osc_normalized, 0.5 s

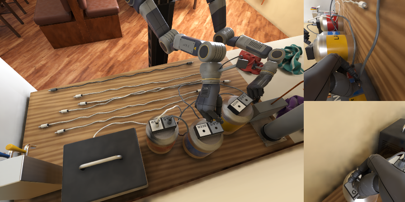R 767 -77 245, 55 39 -74, 52 -85 -6, 0, tips 9 47 121, 21 47 124, 6 43 69, -10 41 61, -21 40 55. L 669 275 57, 73 -1 -69, 1 100 0, 0, tips 20 -36 124, 17 -55 124, 6 -44 63, -10 -41 57, -22 -41 51. Base. Camera 908 -371 736, -50 15 -85, 29 96 0

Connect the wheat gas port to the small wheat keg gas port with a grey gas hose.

[0.000, -0.003, 0.000, 0.000, 0.000, 0.000, 1.00, 0.000, 0.000, 0.000, 0.007, -0.001, 0.000, 0.000, 0.000, 0.000, 0.000, 0.000, 0.000, 0.000, 0.000, 0.000, 0.001, 0.018, -0.004, 0.000, 0.000, 0.000, 0.99, 0.000, -0.024, -0.012, 0.000, 0.018, -0.007, 0.000, 0.000, 0.000, 0.003, -0.006, -0.007, 0.000, 0.000, 0.000, 0.002, 0.000, -0.001]
